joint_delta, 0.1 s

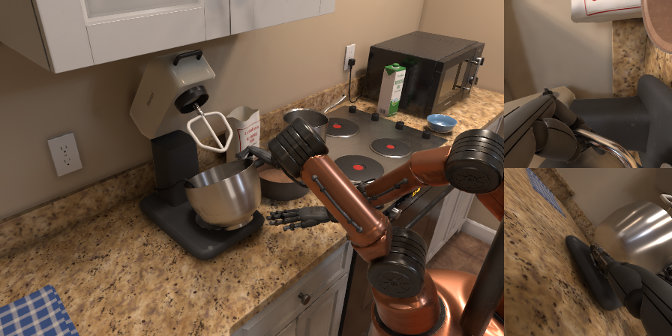R joints -86 61 -33 109 -49 -42 48, 236 366 946, 1 39 -92, 11 91 39, 25, tips 47 87 63, 23 119 83, 4 129 86, -15 123 81. L joints -112 -24 -124 121 49 -87 -95, 403 528 1055, -20 78 -59, -71 -53 -46, 0, tips 10 -49 94, 19 -18 91, 5 -45 58, -9 -36 47. Torso joints 75. Camera -582 467 1670, 85 2 -53, 2 -100 0

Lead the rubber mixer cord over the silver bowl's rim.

R508525520439492520514501t501500500i500502496m500500500r500501500 L500499500500499498503500t506487491i503511489m500504499r500500501
